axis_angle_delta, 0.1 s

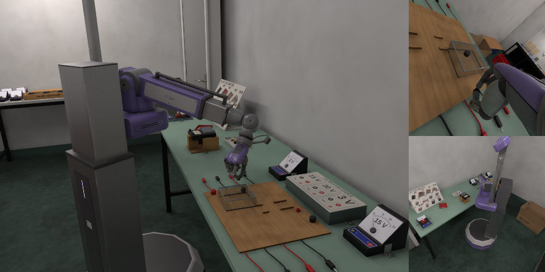R 135 -525 41, 0 0 -100, -100 -9 0, 0, tips 18 36 105, 19 58 104, 7 33 73, -8 29 66, -17 31 59. Base. Camera -778 -1274 606, 67 68 -31, 71 -71 -4

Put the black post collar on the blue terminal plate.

position: 2.8 1.8 2.9; rotation: 0.01 0.00 1.00 6.6; thumb: 0.0 0.4 -0.3; index: 0.1 -0.5 -0.3; middle: 0.0 0.0 0.0; ring: 0.0 0.0 -0.2; little: 0.1 0.0 0.2
base: 0.0 0.0 0.0
